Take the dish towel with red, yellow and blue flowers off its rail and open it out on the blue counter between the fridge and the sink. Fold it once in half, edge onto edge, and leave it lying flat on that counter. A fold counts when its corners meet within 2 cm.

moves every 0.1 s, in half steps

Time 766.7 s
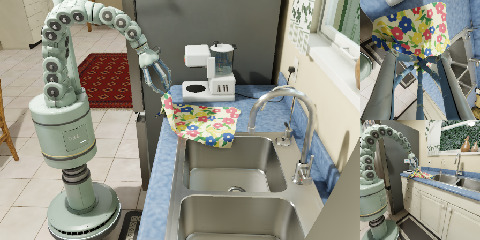C530 R481653587546588487501485401025t500475691i508498690m504506691r485520691l477492692e395567598

R520492499
hold
hold
hold
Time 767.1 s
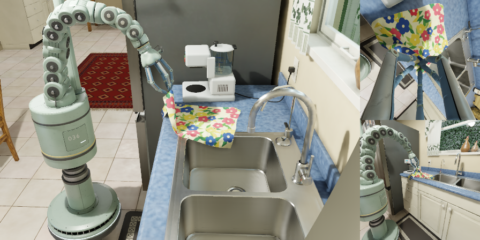C530 R482653587546588487501485401025t500475691i508498690m504506691r485520691l477492692e396567598

R500500500
hold
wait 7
R542506494498502494500
R583514488496502490500
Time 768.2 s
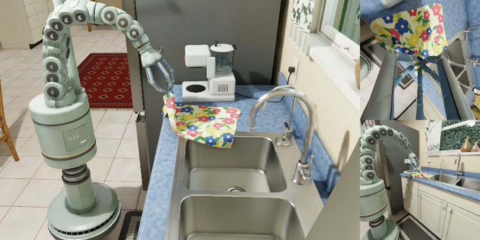C530 R485653586548587486500485401025t500475691i508498690m504506691r485520691l477492692e398568599

R601522485497502488500
R593524480497502486500
R587524472497502486500
R582530468495502488500
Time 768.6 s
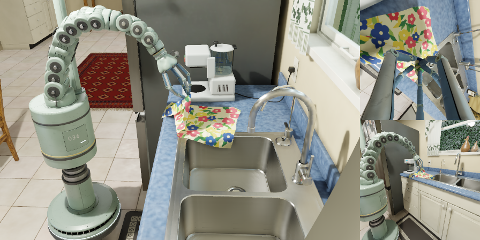C530 R505657582554583484497483402025t500475691i508498690m504506691r485520691l477492692e413576599

R578532460495502486500
R576534456497502486500
R574540451497502488500
R568542451495502488500
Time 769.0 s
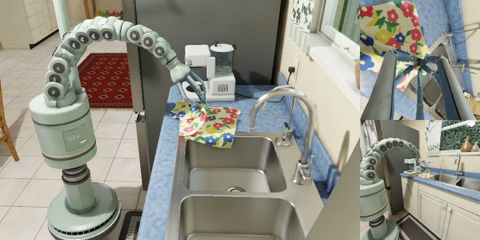C530 R522664572560578482494481402025t500475691i508498690m504506691r485520691l477492692e425588597

R560542453495504488500
R550544454496504490500
R544540458496502490500
R536544460496502492500
